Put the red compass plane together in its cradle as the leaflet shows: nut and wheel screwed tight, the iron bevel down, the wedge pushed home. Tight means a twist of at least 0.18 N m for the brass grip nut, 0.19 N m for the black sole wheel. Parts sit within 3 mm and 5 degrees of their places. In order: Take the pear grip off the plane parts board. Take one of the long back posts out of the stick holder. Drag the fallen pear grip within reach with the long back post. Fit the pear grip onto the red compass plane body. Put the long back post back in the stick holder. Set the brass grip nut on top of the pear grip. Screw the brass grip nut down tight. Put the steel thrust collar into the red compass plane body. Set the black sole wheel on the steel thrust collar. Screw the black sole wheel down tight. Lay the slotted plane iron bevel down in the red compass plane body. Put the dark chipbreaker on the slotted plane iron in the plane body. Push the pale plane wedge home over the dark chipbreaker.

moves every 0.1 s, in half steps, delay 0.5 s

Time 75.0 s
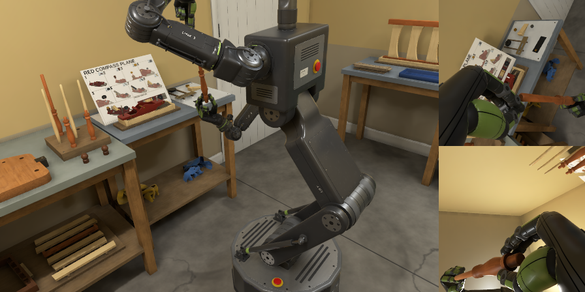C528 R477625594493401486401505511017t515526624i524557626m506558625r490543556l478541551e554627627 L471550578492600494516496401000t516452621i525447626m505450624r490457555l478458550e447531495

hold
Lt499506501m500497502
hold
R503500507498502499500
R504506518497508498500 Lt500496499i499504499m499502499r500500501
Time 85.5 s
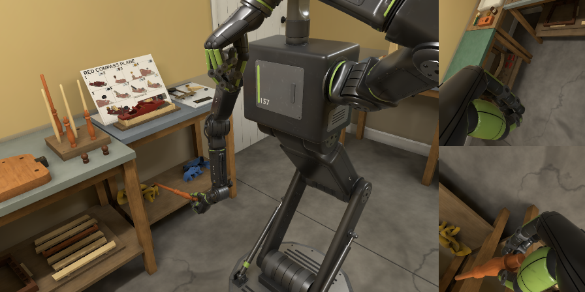C528 R454742564423509563507600494017t514526624i523557625m505557625r490543556l478541551e490640549 L504550401505600492600496505000t515458623i524450625m506451625r490459560l478460555e583531368

hold
R500500500 L501502498
R500506500e500508500 L500506500e500508500
R501514498e499516502 L500514500e500516500
R501520498e499522502 L503520500e500522500
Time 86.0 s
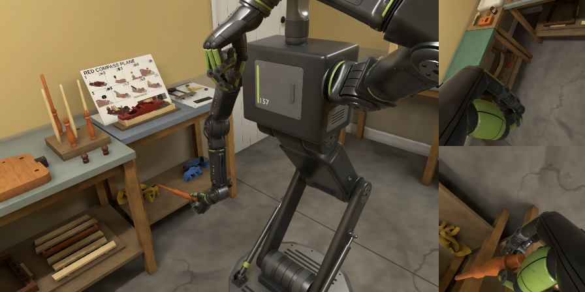C528 R454742564423509563507600494017t514526624i523557625m505557625r490543556l478541551e490640549 L503550401505600492600496505000t515458623i524450625m506451625r490459560l478460555e583531368

R500526500e499528502 L503526500e500528500
R500532500e499534502 L501532498e500534500
R500538500e500540500 L500540500e500540500
R500544500e503544495 L500544500e500544500
